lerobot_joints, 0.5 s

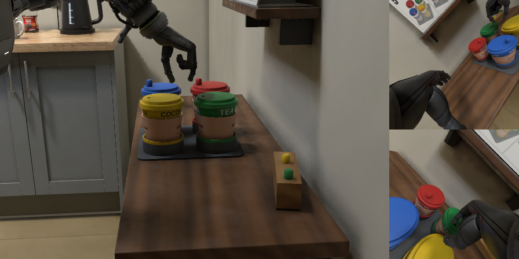R joints 119 27 -120 113 -115 59 -89, 524 -40 166, 4 2 -100, 99 12 4, 17, tips 13 19 105, 13 59 106, 5 37 62, -9 34 55, -19 34 49. L joints 121 88 -109 131 80 -66 32, 430 299 201, 0 0 -100, -97 26 0, 81, tips 13 23 96, 18 -102 96, 3 -102 97, -11 -102 95, -23 -97 78. Torso joints 661. Base. Camera 472 -1075 370, 7 95 -30, 100 -8 -1
{"right_j1.pos": 118.6, "right_j2.pos": 26.6, "right_j3.pos": -119.5, "right_j4.pos": 113.3, "right_j5.pos": -115.0, "right_j6.pos": 58.7, "right_j7.pos": -89.3, "right_grip.pos": 21, "right_thumb_x.pos": 12.6, "right_thumb_y.pos": 18.6, "right_thumb_z.pos": 104.5, "right_index_x.pos": 12.6, "right_index_y.pos": 59.5, "right_index_z.pos": 105.8, "right_middle_x.pos": 5.3, "right_middle_y.pos": 36.8, "right_middle_z.pos": 62.0, "right_ring_x.pos": -8.6, "right_ring_y.pos": 34.1, "right_ring_z.pos": 55.1, "right_little_x.pos": -18.6, "right_little_y.pos": 34.2, "right_little_z.pos": 48.6, "left_j1.pos": 120.7, "left_j2.pos": 87.7, "left_j3.pos": -109.0, "left_j4.pos": 131.4, "left_j5.pos": 79.6, "left_j6.pos": -65.5, "left_j7.pos": 32.0, "left_grip.pos": 100, "left_thumb_x.pos": 12.7, "left_thumb_y.pos": 23.4, "left_thumb_z.pos": 95.9, "left_index_x.pos": 17.5, "left_index_y.pos": -101.8, "left_index_z.pos": 96.0, "left_middle_x.pos": 3.2, "left_middle_y.pos": -102.1, "left_middle_z.pos": 97.4, "left_ring_x.pos": -10.9, "left_ring_y.pos": -102.2, "left_ring_z.pos": 94.5, "left_little_x.pos": -23.4, "left_little_y.pos": -97.3, "left_little_z.pos": 78.5, "t1.pos": 661.5, "forward.pos": 0.0, "left.pos": 0.0, "turn_left.pos": 0.0}

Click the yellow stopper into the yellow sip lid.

{"right_j1.pos": 115.1, "right_j2.pos": 36.9, "right_j3.pos": -125.4, "right_j4.pos": 100.8, "right_j5.pos": -114.6, "right_j6.pos": 48.8, "right_j7.pos": -105.6, "right_grip.pos": 21, "right_thumb_x.pos": 12.8, "right_thumb_y.pos": 18.4, "right_thumb_z.pos": 104.5, "right_index_x.pos": 12.5, "right_index_y.pos": 59.5, "right_index_z.pos": 105.8, "right_middle_x.pos": 5.2, "right_middle_y.pos": 36.9, "right_middle_z.pos": 62.0, "right_ring_x.pos": -8.7, "right_ring_y.pos": 34.8, "right_ring_z.pos": 54.3, "right_little_x.pos": -18.5, "right_little_y.pos": 34.2, "right_little_z.pos": 48.6, "left_j1.pos": 120.7, "left_j2.pos": 87.7, "left_j3.pos": -109.0, "left_j4.pos": 131.4, "left_j5.pos": 79.6, "left_j6.pos": -65.5, "left_j7.pos": 31.9, "left_grip.pos": 100, "left_thumb_x.pos": 11.9, "left_thumb_y.pos": 23.5, "left_thumb_z.pos": 95.5, "left_index_x.pos": 17.5, "left_index_y.pos": -101.7, "left_index_z.pos": 96.1, "left_middle_x.pos": 3.3, "left_middle_y.pos": -102.8, "left_middle_z.pos": 96.9, "left_ring_x.pos": -10.9, "left_ring_y.pos": -102.2, "left_ring_z.pos": 94.5, "left_little_x.pos": -23.7, "left_little_y.pos": -99.0, "left_little_z.pos": 76.7, "t1.pos": 661.7, "forward.pos": 0.0, "left.pos": 0.1, "turn_left.pos": 0.0}
